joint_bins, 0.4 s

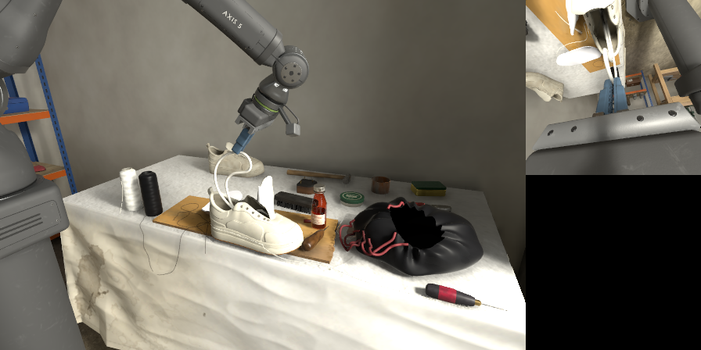R joints 47 49 81 23 80 -151, 411 -291 856, -4 60 -80, -100 -7 0, 5. Camera -187 -683 1036, 83 45 -34, 47 -88 -4

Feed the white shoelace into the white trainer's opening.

125 137 135 120 91 130 0
